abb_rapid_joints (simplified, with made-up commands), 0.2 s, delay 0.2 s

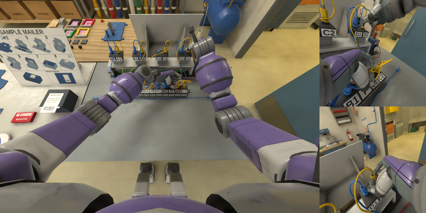R joints 52 11 -19 82 -7 -60 92, 689 -164 172, 60 43 -68, 59 -81 1, 2, tips 18 35 106, 19 59 107, 7 45 62, -11 44 55. L joints 56 11 -48 63 84 -45 2, 508 -108 62, -36 -69 -63, -89 46 1, 0, tips 15 -37 105, 24 -57 109, 6 -45 63, -10 -43 55. Torso joints 488. Base. Head 0 63. Camera 118 0 560, 45 0 -89, 0 -100 0
T_ROB_R: MoveAbsJ [51.8,11.4,-19.2,82.2,-6.5,-59.5,91.6], v10, fine, tool0;
T_ROB_R: g_MoveTo 2.2;
T_ROB_R: Set_thumb [17.7,34.5,106.4];
T_ROB_R: Set_index [19.0,58.6,107.2];
T_ROB_R: Set_middle [6.8,44.9,62.3];
T_ROB_R: Set_ring [-10.7,43.5,55.2];
T_ROB_L: MoveAbsJ [55.7,10.6,-47.5,62.9,83.5,-44.8,1.6], v10, fine, tool0;
T_ROB_L: g_MoveTo 0.0;
T_ROB_L: Set_thumb [15.0,-37.3,105.3];
T_ROB_L: Set_index [24.3,-57.1,108.8];
T_ROB_L: Set_middle [6.2,-45.3,62.5];
T_ROB_L: Set_ring [-10.1,-43.0,55.4];
Set_torso [488.1];
Set_base [0.0,0.0,0.0];
Set_head [0.1,63.0];

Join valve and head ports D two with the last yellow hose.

T_ROB_R: MoveAbsJ [52.2,12.7,-21.4,81.6,-6.2,-59.0,93.9], v50, fine, tool0;
T_ROB_R: g_MoveTo 0.0;
T_ROB_R: Set_thumb [18.5,49.6,98.4];
T_ROB_R: Set_index [21.5,44.6,99.2];
T_ROB_R: Set_middle [6.8,44.9,63.3];
T_ROB_R: Set_ring [-10.3,43.1,55.6];
T_ROB_L: MoveAbsJ [55.5,10.6,-47.4,62.7,83.7,-44.8,1.2], v20, fine, tool0;
T_ROB_L: Set_thumb [19.1,-48.8,99.6];
T_ROB_L: Set_index [20.9,-44.8,100.6];
T_ROB_L: Set_middle [6.2,-44.8,62.6];
T_ROB_L: Set_ring [-10.1,-42.1,55.9];
Set_head [0.2,62.8];
